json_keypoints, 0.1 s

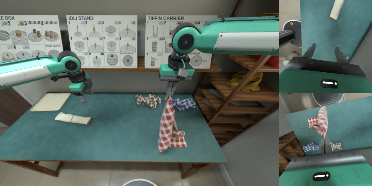R 456 -130 1193, 0 0 -100, 1 100 0, 2. L 521 280 1094, 1 -1 -100, 100 1 1, 69. Base. Head 0 42. Camera 138 1 1476, 74 0 -67, 0 -100 0
{"right": {"points": [456.4, -129.6, 1313.0, 456.3, -140.8, 1193.0, 456.4, -118.9, 1193.0]}, "left": {"points": [519.7, 281.0, 1213.9, 565.4, 280.6, 1094.5, 476.8, 280.0, 1093.4]}, "base": [0.0, 0.0, 0.000], "head": [0.000, 0.732]}

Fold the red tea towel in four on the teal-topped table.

{"right": {"points": [457.1, -129.3, 1314.4, 456.8, -139.5, 1194.5, 456.9, -119.4, 1194.4]}, "left": {"points": [519.7, 281.6, 1214.6, 565.2, 281.2, 1095.1, 476.6, 280.6, 1094.2]}, "base": [0.0, 0.2, 0.000]}
